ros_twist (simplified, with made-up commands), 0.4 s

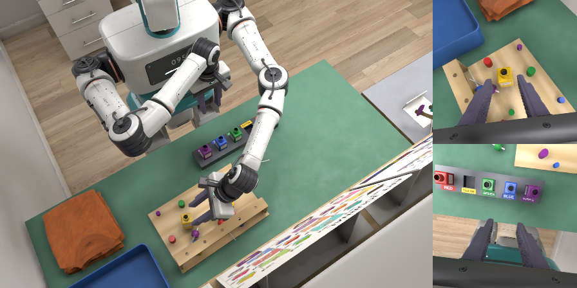R 236 49 196, 0 1 -100, 1 -100 -1, 45. L 501 -166 106, -20 -52 -83, -93 36 0, 48. Base. Camera 836 -251 1178, -42 22 -88, 51 86 -3

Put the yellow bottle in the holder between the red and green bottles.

right_twist: {linear: {x: 0.000, y: 0.000, z: -0.002}, angular: {x: -0.01, y: 0.00, z: 0.00}}
right_gripper: {position: 0.045}
left_twist: {linear: {x: -0.002, y: -0.004, z: -0.007}, angular: {x: 0.00, y: 0.00, z: 0.00}}
left_gripper: {position: 0.048}
cmd_vel: {linear: {x: 0.000, y: 0.000}, angular: {z: 0.000}}
